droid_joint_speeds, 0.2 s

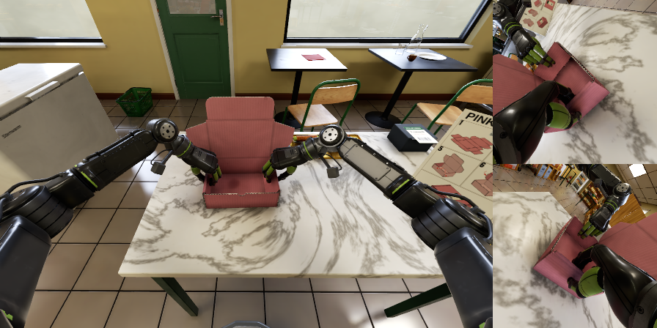R joints 62 33 -60 73 105 -66 -70, 549 -88 59, 12 22 -97, -7 97 21, 13, tips 16 36 122, 23 65 126, 6 64 125, -10 42 58, -22 41 53. L joints 67 36 -66 78 94 -72 -62, 543 139 51, 15 7 -99, 7 99 8, 5, tips 15 -41 124, 23 -62 124, 5 -59 125, -11 -43 56, -22 -42 50. Torso joints 375. Base. Camera 106 1 548, 72 1 -69, 1 -100 0

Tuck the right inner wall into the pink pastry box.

[-0.12, -0.06, 0.11, -0.22, 0.17, -0.04, -0.33, 1.00, 0.001, 0.006, -0.001, -0.002, -0.006, -0.003, 0.002, -0.006, -0.002, 0.000, 0.000, 0.000, 0.004, -0.001, -0.005, 0.00, -0.01, 0.00, -0.03, 0.00, 0.00, -0.02, 1.00, 0.000, 0.000, 0.000, 0.000, 0.000, 0.000, 0.000, 0.000, 0.000, 0.000, 0.000, 0.000, 0.000, 0.000, 0.000, 0.000, 0.000, 0.000, 0.00]
